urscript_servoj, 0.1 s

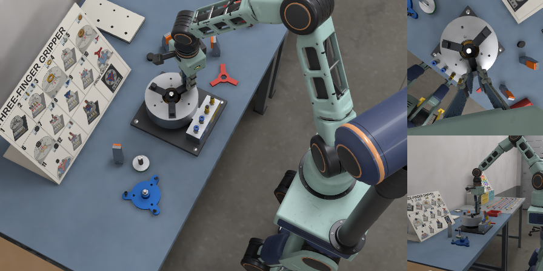R joints 42 37 38 107 -31 46 -48, 493 -103 132, 0 0 -100, 87 -49 0, 13. Torso joints 408. Base. Camera 49 682 1849, 17 -35 -92, -89 -47 1
servoj([0.7365, 0.6523, 0.6676, 1.8712, -0.5436, 0.8097, -0.8367])
rq_move(230)
set_torso([0.408])
set_base([0.000, 0.000, 0.0000])

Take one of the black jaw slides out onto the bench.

servoj([0.7598, 0.6153, 0.6887, 1.8477, -0.5025, 0.8622, -0.8533])
rq_move(255)
